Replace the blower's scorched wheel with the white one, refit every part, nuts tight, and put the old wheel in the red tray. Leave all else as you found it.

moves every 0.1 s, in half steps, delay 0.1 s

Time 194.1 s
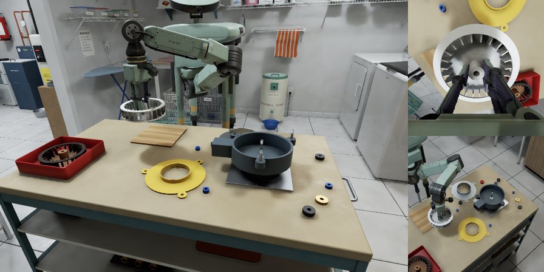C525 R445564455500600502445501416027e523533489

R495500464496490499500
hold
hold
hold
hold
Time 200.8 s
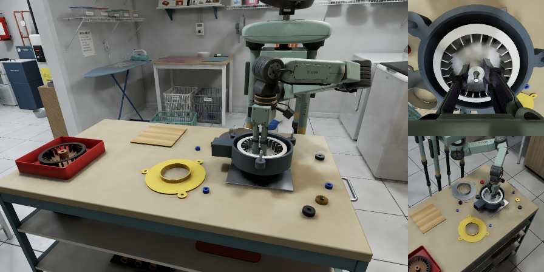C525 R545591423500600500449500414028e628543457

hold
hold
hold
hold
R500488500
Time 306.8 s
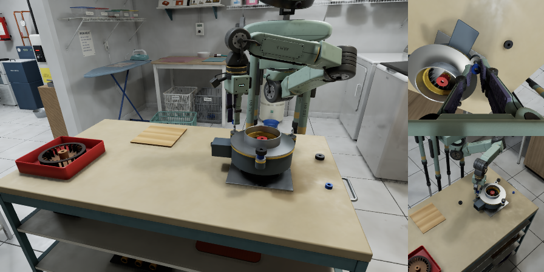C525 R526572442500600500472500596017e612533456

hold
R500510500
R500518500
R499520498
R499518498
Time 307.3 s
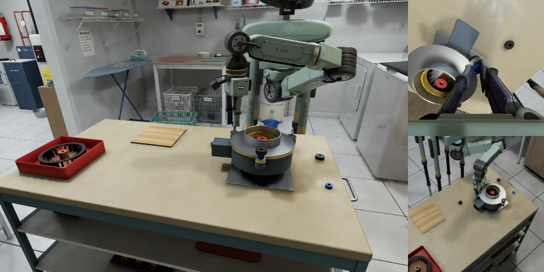C525 R525575442500600500473500596017e613533456

R500518500
R501518502
R500518500
R500516500
R500510500
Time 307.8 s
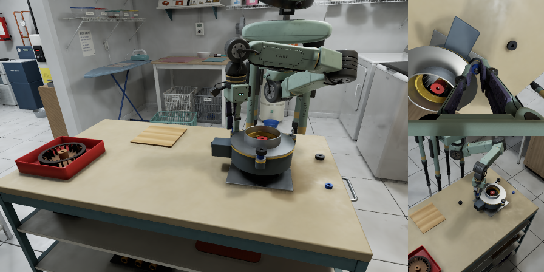C525 R525580442500600500473500596017e613535455

hold
hold
R500500500
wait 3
R500500500500500500528
hold
hold
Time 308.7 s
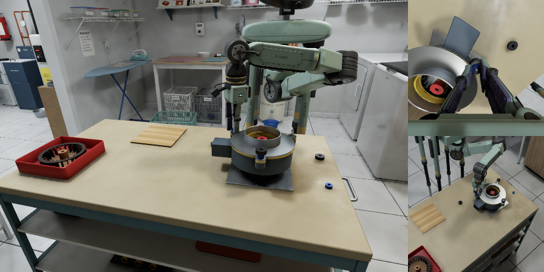C525 R525580442500600500473500596020e613536455

hold
hold
hold
R500492500500494500500
R499474503500480500500
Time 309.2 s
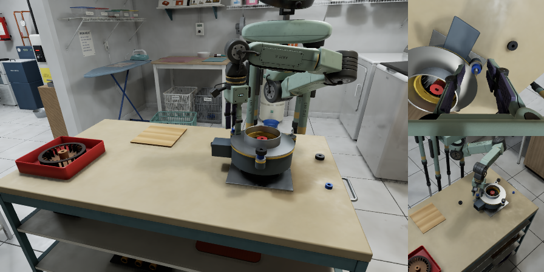C525 R525580442500600500473500596045e613536455

R496460508500464500500e493476511
R489458518500454500500e486486502
R478468536500450500500e479486500
R464490559500448500500e469496493
R457514572500448500500e460510487
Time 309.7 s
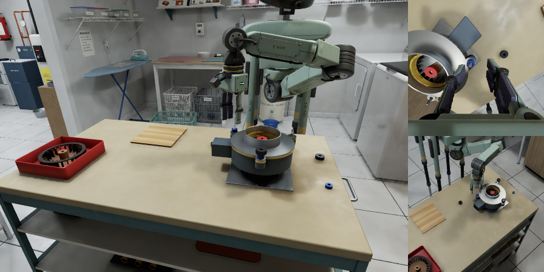C525 R523571446500600500442500582045e610531456

R454534575500448500500e457520482
R460550567500448500500e461522481
R467566556502448499500e466532479
R475578541503448501500e476528484
R481586527501448502500e485534484
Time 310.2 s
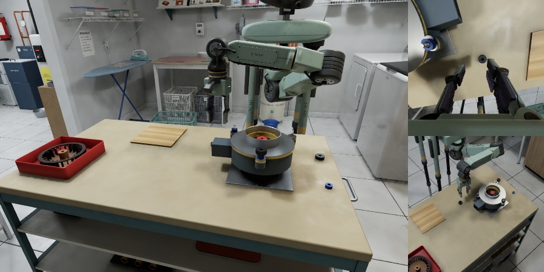C525 R512582464500600499411501545045e600536451

R490582516500448500500e488544481
R495570510500446500500e495536485
R499548503501456502500
R501522502501476502500
R500504500
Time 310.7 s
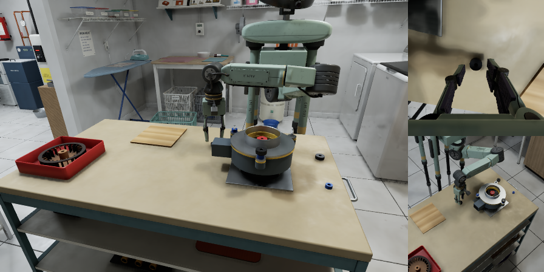C525 R509601469500600500400500499045e597544448

hold
hold
R500514500
R500528500
R499528498
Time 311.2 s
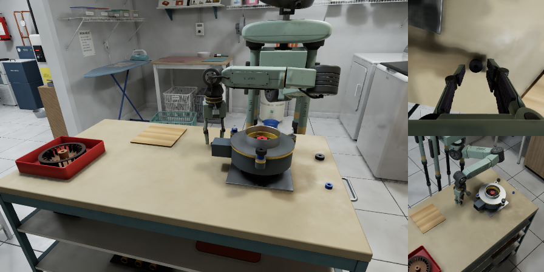C525 R509604469500600500400500496045e597545448

R499520498
R500512500
hold
hold
R502498499500500500472
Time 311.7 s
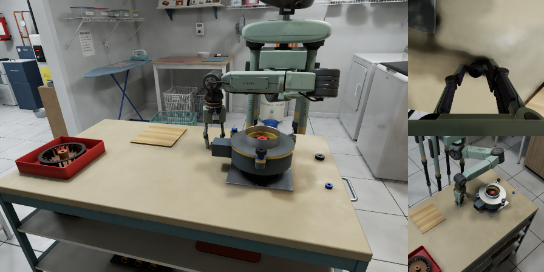C525 R509608469500600500400500497045e597547447

hold
R500500500
hold
hold
hold
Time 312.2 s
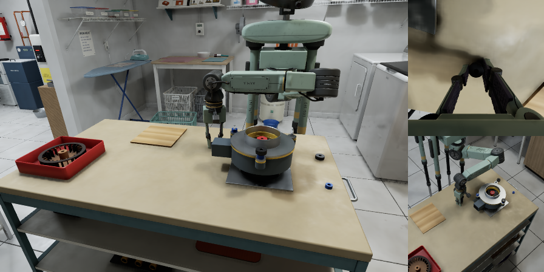C525 R509608469500600500400500497028e597547447

hold
hold
hold
hold
R500476500500484500500
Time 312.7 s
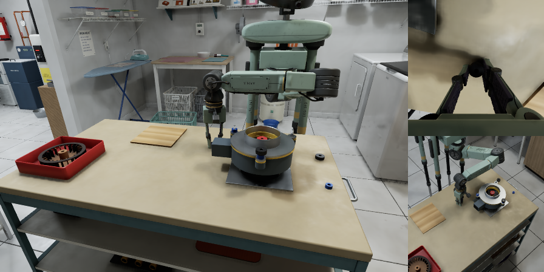C525 R509608468500600500400500497027e597547447

R500450500500468500500
R502424499500458500500e499474511
R501410497500452500500e496480508
R503402495502448499500e498462515
R504400492501446497500e501444525
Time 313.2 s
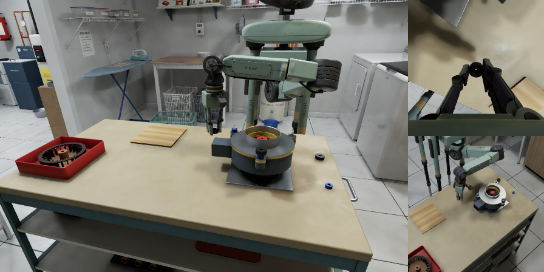C525 R509590468499600500407499463027e598541449

R509412487499446498500e508446527
R516430476500446500500e511472515
R530462453500446500500e526504502
R541490431500446500500e540510502
R548502418500448500500
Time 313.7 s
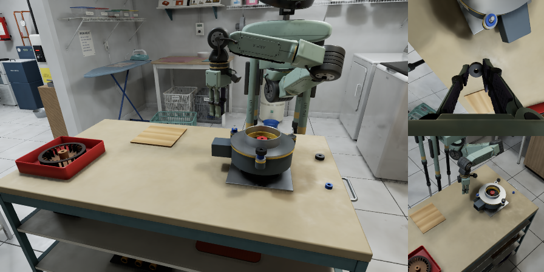C525 R514572460499600500438500422027e601532454

R550502418500446500500
R542500433499448498500
R532500448499452498500
R516500472500470500500
hold
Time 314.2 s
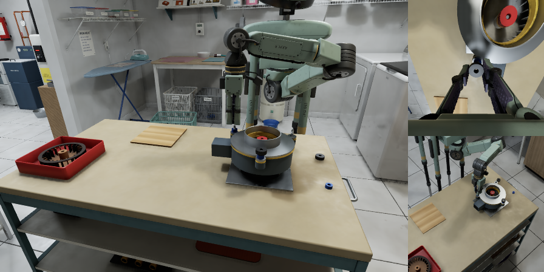C525 R525572442500600501482501402027e613531457

hold
R500500500497500499500
R500500500
R500500500500500500500
R500502500
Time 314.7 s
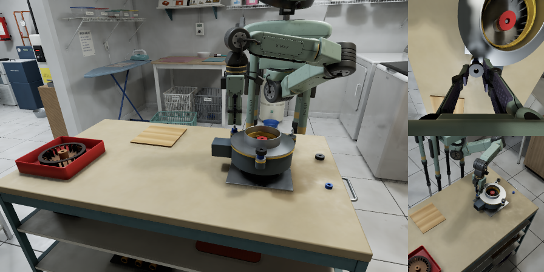C525 R525572442500600500483500402027e612530457

R500510500
R499518503
R501520502
R500516500
R500510500
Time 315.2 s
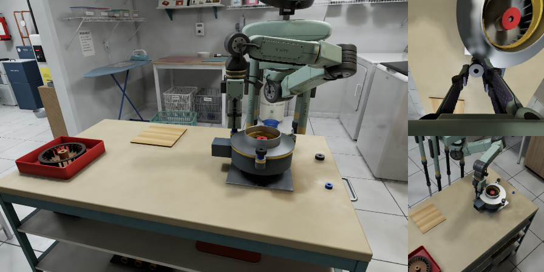C525 R525576442500600500482500402027e613531457

hold
hold
R500506500500546500500e497528484
R500506500500592500500
R500506500500608500500
R500506500500610500500
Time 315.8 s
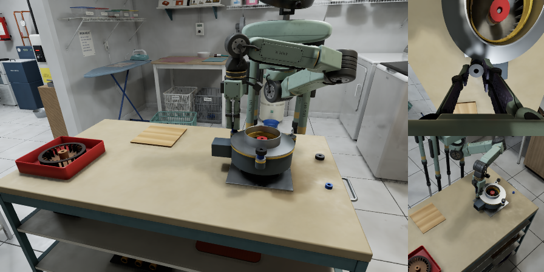C525 R525576442500600500451500413027e613536454

R500506500500610500500e498528488
R500504500500610500500e500516494
R500504500500610500500e499504498
R500504500500612500500e499504498
R500506500500612500500e502502499
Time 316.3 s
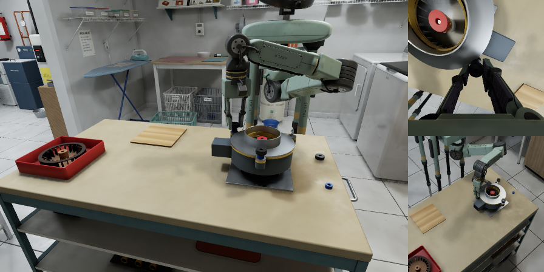C525 R526576442500600500400500497027e611542451

R500506500500614500500e502504499
R500506500500610500500e500502500
R499506498500610500500e499504498
R500506500500610500500e500500500
R500506500500612500500e499504498
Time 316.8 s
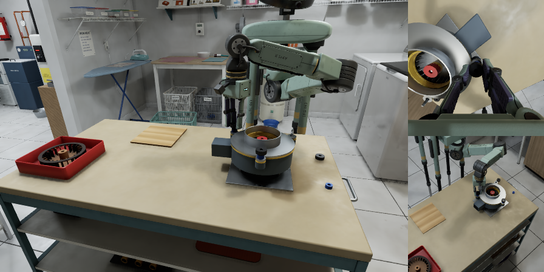C525 R526576442500600500455500589027e612542451

R500506500500612500500e500502500
R500506500500608500500e497502499
R500504500500612500500e500500500
R500504500500612500500e497502499
R500504500500612500500e498498501
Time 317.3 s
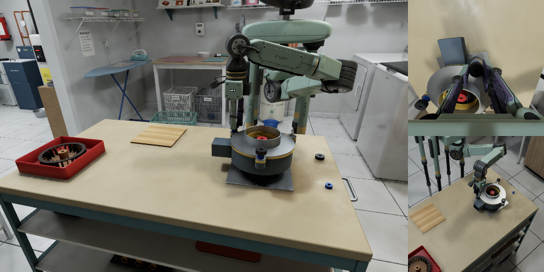C525 R525576442499600500545500589027e612542451

R500504500500612500500e499504498
R500504500498612501500e502502499
R500504500498610501500e497502499
R500504500500612500500e500500500
R500504500500612500500e500502500
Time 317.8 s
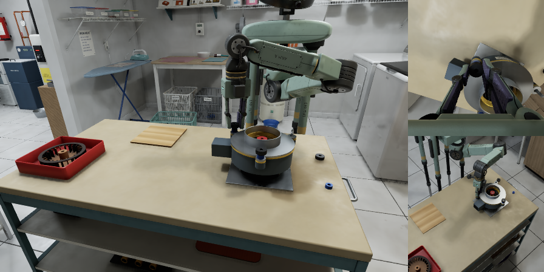C525 R525576442500600500600500496027e611542451

R500504500500610500500e500500500
R500504500500610500500e499504498
R500504500500610500500
R500504500500604500500
R500504500500566500500
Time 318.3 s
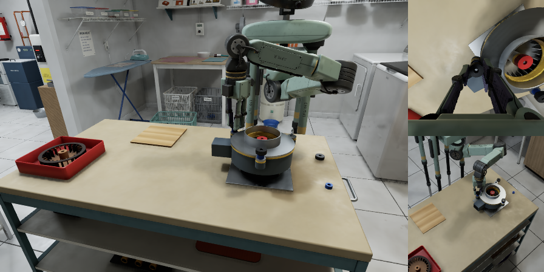C525 R525576442500600500548500412027e610546449

R500504500500524500500
hold
hold
R500500500
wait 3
R500500500500500500510
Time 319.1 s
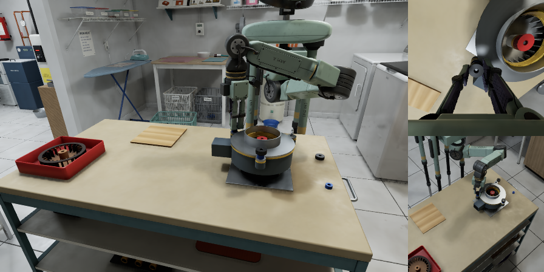C525 R525576442500600500531500405027e610547449

hold
hold
hold
R500500500500498500500
R500502500500464500500
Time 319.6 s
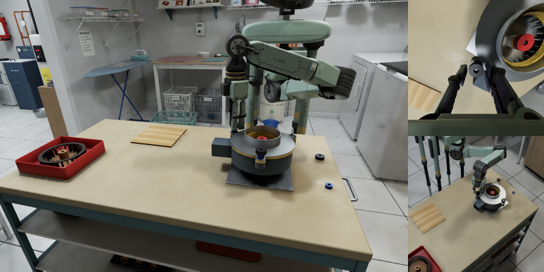C525 R525576442500600500531500405037e610547449

R500504500500420500500
R500502500500398500500
R500502500500392500500
R500500500500392500500
R500500500500390500500e511454524
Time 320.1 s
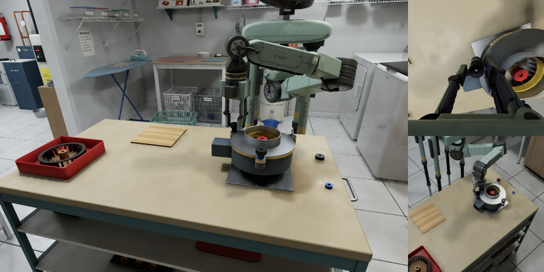C525 R525577442500600500590500456037e612541452

R502498499500394500500e508466519
R500498500500392500500e502486508
R500500500500392500500e501496502
R500500500500394500500e503498501
R500500500500392500500e501506497
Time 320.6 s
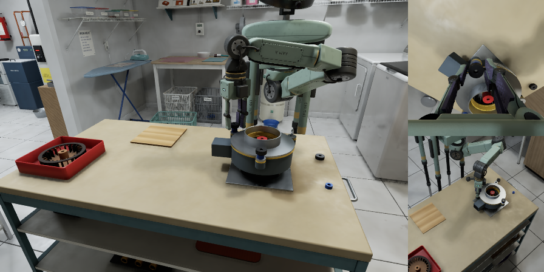C525 R525577442500600500585500553037e613534455

R500500500500390500500e500502500
R499500498500392500500e499504498
R500500500500392500500e501494504
R500500500500390500500e502500499
R500500500500392500500e499502498
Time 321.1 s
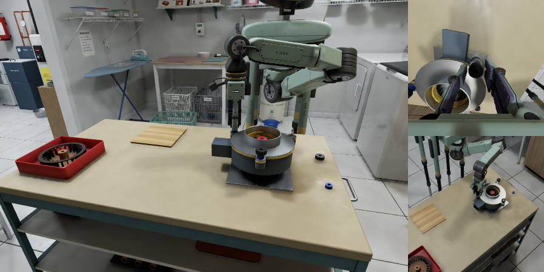C525 R525577442500600500489500599037e613534455

R500500500500392500500e502502499
R500500500500394500500e499506498
R500498500500392500500e501498502
R500500500500392500500e500498500
R500500500500390500500e501496502
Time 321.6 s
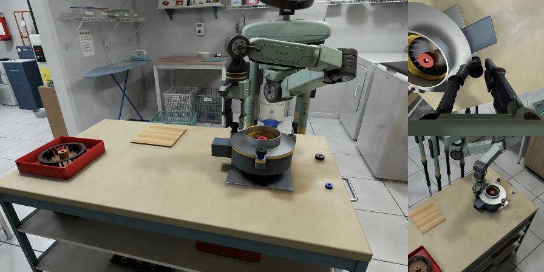C525 R525577442500600500414500550037e613534455

R500500500500394500500e499504498
R500498500500392500500e501496502
R500500500500392500500e500498500
R500500500502394499500e500502500
R500500500502390499500e500502500
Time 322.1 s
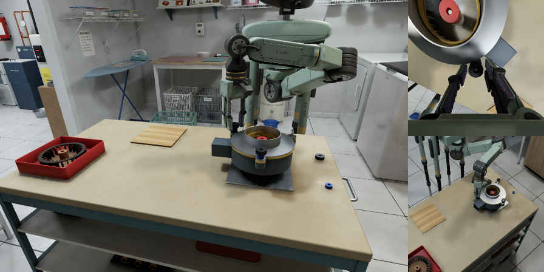C525 R525576442500600500412500453037e613534455

R500500500500394500500
R500500500500394500500e504476513
R502498499500428500500e502490506
R500500500500472500500
hold
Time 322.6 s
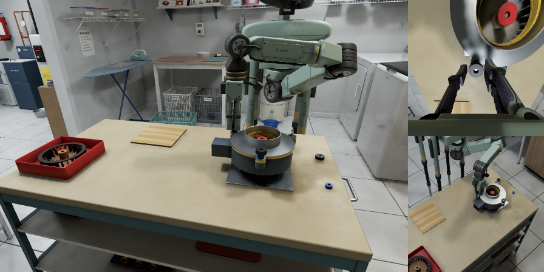C525 R525576442500600500475500403037e613531457

hold
R500500500500502500480
hold
hold
hold
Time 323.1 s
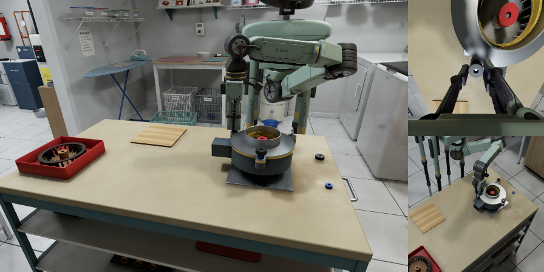C525 R525576442500600500475500403028e613531457

hold
hold
hold
hold
R500500500500502500500
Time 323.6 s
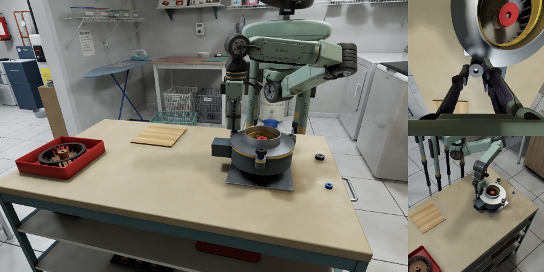C525 R525576442500600500475500403027e613531457

R500500500500536500500
R500500500500580500500
R500500500500604500500e492546475
R500500500500610500500
R500500500500610500500
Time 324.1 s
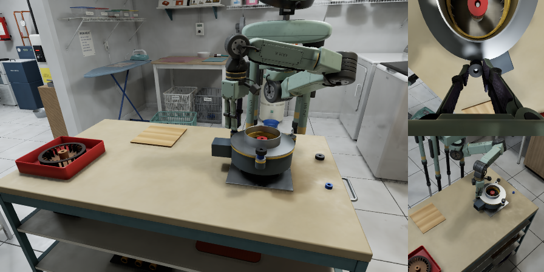C525 R525576442500600500424500434027e613537454

R500500500500608500500e494526487
R500500500500610500500e498512494
R500500500500612500500e499504498
R500500500500608500500e500500500
R500500500500608500500e500500500
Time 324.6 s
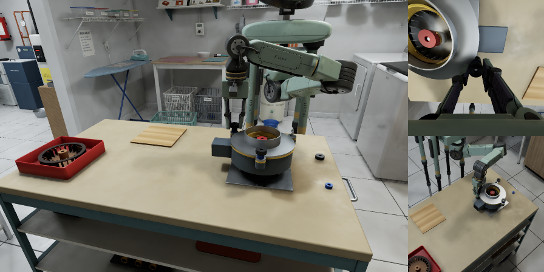C525 R525576442500600500405500532027e611543451

R500500500500608500500e503498501
R500500500500610500500e500500500
R500500500500610500500e500500500
R500500500501610502500e502502499
R500500500501612502500e503500501
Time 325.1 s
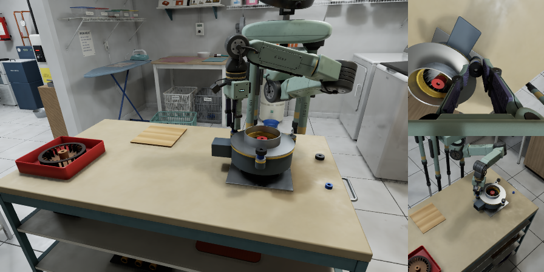C525 R525577442500600500478500597027e611543451

R500500500500612500500e500500500
R500500500500610500500e500500500
R500500500500610500500e502502499
R500500500500610500500e500500500
R500500500500610500500e500500500
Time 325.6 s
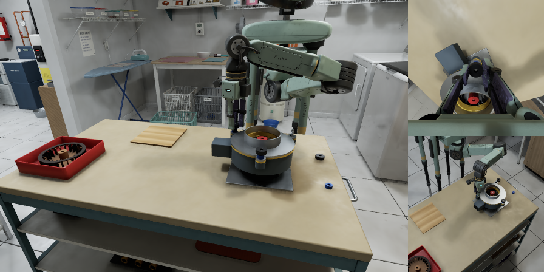C525 R525577442500600500580500561027e611543451

R500500500500610500500e500500500
R500500500500612500500e500502500
R500500500500610500500e500500500
R500500500500610500500e500500500
R500500500500608500500e503498501
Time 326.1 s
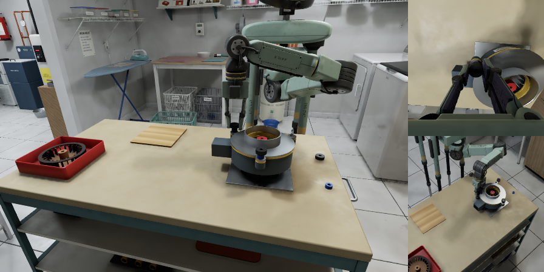C525 R525577442500600500593500463027e611543451

R500500500500610500500
R500500500500610500500e499502498
R500500500500606500500
R500500500500572500500e499510496
R500500500500530500500
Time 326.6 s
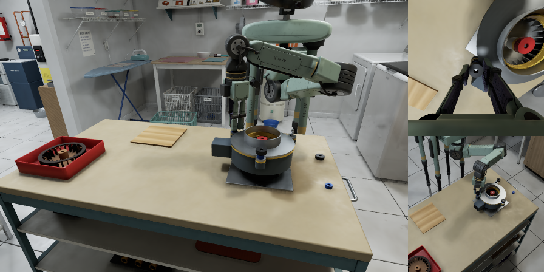C525 R525577442500600500526500403027e610545450

hold
hold
R500500500500500500510
hold
hold
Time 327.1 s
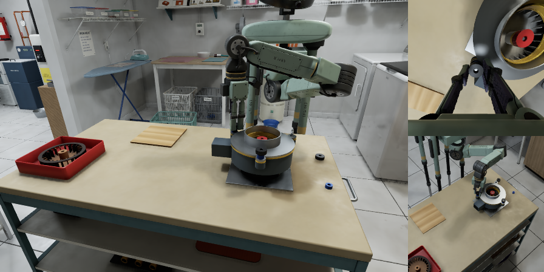C525 R525577442500600500523500403031e610545450

hold
R500500500500482500500
R500500500500440500500
R500500500500404500500
R500500500500394500500
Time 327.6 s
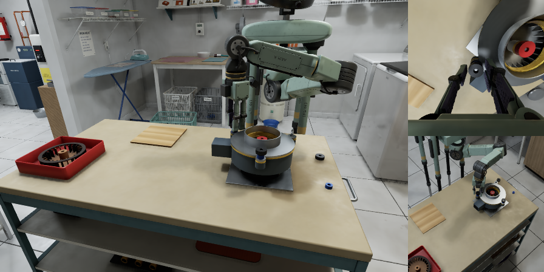C525 R525577442500600500552500414037e611543451

R500500500500392500500e511456522
R500498500501390502500
R501498502501390502500e505484509
R500500500500390500500e501496504
R499502498500392500500e500500500
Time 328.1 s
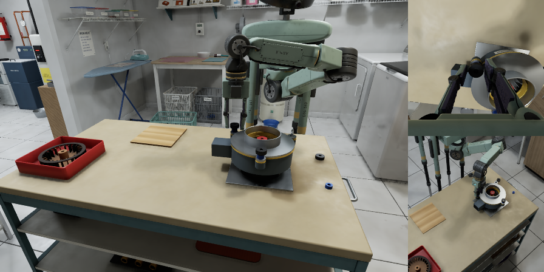C525 R525577442500600500600500500037e613534455

R500500500500390500500e499504498
R501500502500390500500e500500500
R500500500500392500500e499506498
R500498500500392500500e502502499
R500500500500388500500e499504498
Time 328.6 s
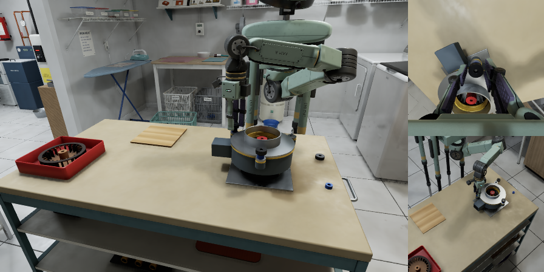C525 R525577442500600500551500586037e613534455

R500500500500390500500e501496502
R500500500501392502500e503498501
R500500500500392500500e499502498
R500500500500392500500e500500500
R500500500500392500500e501498502
